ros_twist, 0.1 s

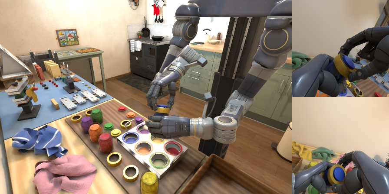R 435 26 233, 34 29 -90, 94 -19 29, 49, tips 14 14 124, 24 78 125, 6 78 125, -10 43 56, -22 42 51. L 450 10 175, 4 -92 -39, -95 8 -29, 24, tips 15 -30 122, 21 -67 124, 4 -73 123, -13 -65 119, -28 -71 109. Base. Camera 757 375 524, -52 -72 -47, -81 59 0

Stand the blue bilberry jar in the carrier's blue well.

right_twist: {linear: {x: 0.000, y: -0.003, z: 0.003}, angular: {x: -0.06, y: -0.06, z: 0.20}}
right_gripper: {position: 0.035}
right_thumb: {thumb_x: 0.000, thumb_y: 0.000, thumb_z: 0.000}
right_index: {index_x: 0.000, index_y: 0.000, index_z: 0.000}
right_middle: {middle_x: 0.000, middle_y: 0.000, middle_z: 0.000}
right_ring: {ring_x: 0.000, ring_y: 0.000, ring_z: 0.000}
right_little: {little_x: 0.000, little_y: 0.000, little_z: 0.000}
left_twist: {linear: {x: 0.000, y: 0.000, z: 0.000}, angular: {x: 0.00, y: 0.00, z: 0.00}}
left_gripper: {position: 0.025}
left_thumb: {thumb_x: -0.001, thumb_y: 0.044, thumb_z: 0.006}
left_index: {index_x: 0.001, index_y: -0.032, index_z: 0.005}
left_middle: {middle_x: 0.000, middle_y: -0.016, middle_z: 0.000}
left_ring: {ring_x: 0.000, ring_y: -0.016, ring_z: 0.001}
left_little: {little_x: -0.003, little_y: -0.010, little_z: 0.000}
cmd_vel: {linear: {x: 0.000, y: 0.000}, angular: {z: 0.00}}
